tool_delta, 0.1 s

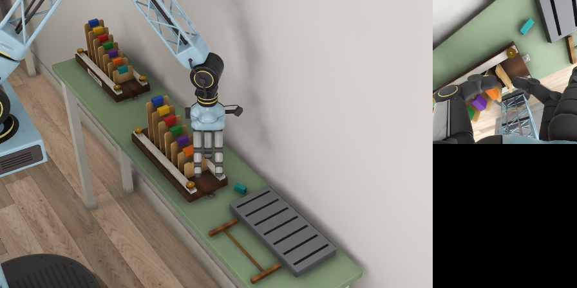R -25 1152 1379, 0 100 0, 2 0 -100, 27, tips 0 -26 158, 30 125 157, 0 24 160, -30 125 157. Base. Camera 1284, 0 63 77, 100 0 0

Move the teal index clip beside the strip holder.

R507504505500500528499t500500499i500500500m500500500r500500500 B500500500
